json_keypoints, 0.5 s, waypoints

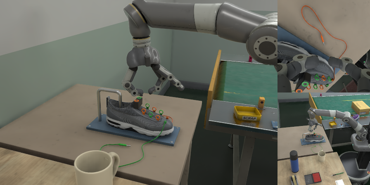R 706 28 107, -7 -7 -99, -68 -73 10, 17, tips 0 -22 158, 30 124 157, 0 19 160, -30 124 157. Camera 279 761 452, 49 -79 -37, -85 -53 1
{"arm": {"points": [714.5, 36.3, 225.9, 718.5, 41.6, 104.6, 693.1, 14.3, 108.4], "thumb": [0.0, -21.6, 157.8], "index": [30.3, 124.4, 156.9], "middle": [0.0, 19.2, 160.2], "ring": [-30.3, 124.4, 156.9]}}

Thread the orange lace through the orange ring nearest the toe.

{"arm": {"points": [714.6, 34.4, 162.8, 719.4, 38.7, 41.4, 693.7, 11.2, 45.4], "thumb": [0.0, -20.6, 157.3], "index": [30.3, 125.2, 156.5], "middle": [0.0, 18.9, 160.3], "ring": [-30.3, 125.2, 156.5]}}
